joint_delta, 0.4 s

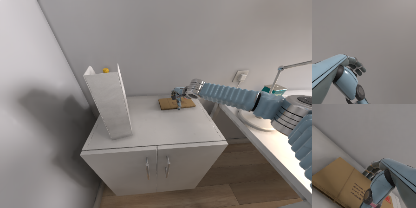R joints 82 63 -68 90 46 -50 58, 744 -180 767, 0 1 -100, 100 7 0, 108, tips 16 29 127, 25 153 127, 7 154 127, -11 155 123, -28 148 107. L joints 153 46 -47 48 61 -93 24, 594 79 1438, 39 -5 -92, -91 13 -39, 108, tips 16 -23 126, 25 -155 127, 6 -155 127, -11 -156 122, -28 -156 103. Torso joints 207. Camera 206 -7 1173, 79 -6 -61, -8 -100 0

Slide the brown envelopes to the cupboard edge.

R496511500506514518477486t500507501i500494502m500494501r500498501l500501499
